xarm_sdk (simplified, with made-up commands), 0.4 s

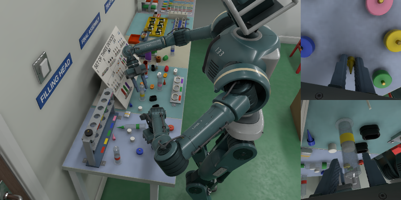R 453 -138 83, -45 52 -73, -77 -64 1, 40. L 333 176 14, 1 1 -100, -77 -63 -1, 14. Base. Camera 243 897 991, 11 -72 -69, -99 -16 0
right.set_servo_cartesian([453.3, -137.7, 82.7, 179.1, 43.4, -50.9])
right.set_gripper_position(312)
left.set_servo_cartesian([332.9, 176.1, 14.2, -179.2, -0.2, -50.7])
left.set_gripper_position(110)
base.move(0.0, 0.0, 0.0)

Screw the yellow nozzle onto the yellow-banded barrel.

right.set_servo_cartesian([453.3, -137.6, 107.7, 179.1, 43.4, -50.9])
left.set_servo_cartesian([335.2, 181.4, 40.2, -179.2, -0.3, -50.7])
left.set_gripper_position(73)
base.move(0.1, 0.0, 0.0)
